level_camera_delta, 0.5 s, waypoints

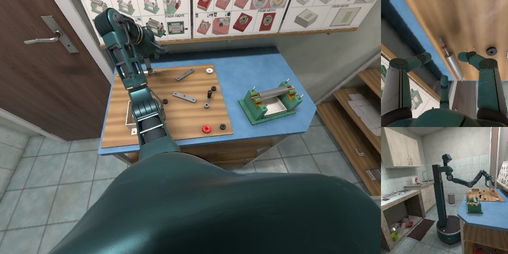R -186 415 564, -8 93 36, -77 17 -62, 63, tips 0 -39 153, 35 20 153, -35 20 152. Base. Camera 534, 0 88 47, 100 0 0

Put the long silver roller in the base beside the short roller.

R410530524491508497499t500500500i500500500m500500500 B500500500
